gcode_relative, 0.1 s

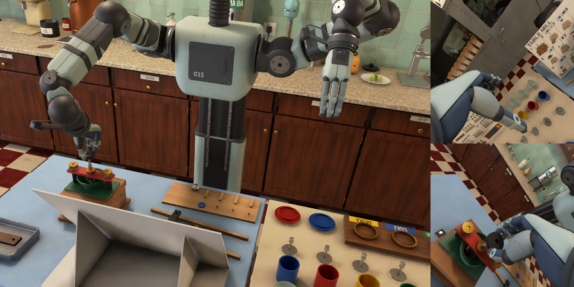R 466 -250 208, -1 0 -100, -100 -8 1, 29, tips 13 18 104, 21 61 105, 4 60 105, -8 36 47. L 438 344 445, 0 0 -100, -100 0 0, 81, tips 13 10 103, 18 -89 104, 3 -89 105, -11 -90 102. Base. Camera 1241 282 776, -84 -19 -51, -25 97 6

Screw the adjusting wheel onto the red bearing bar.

T1 G91 G1 X0.0 Y0.0 Z0.0 A-0.3 B0.1 C0.0 S14.6
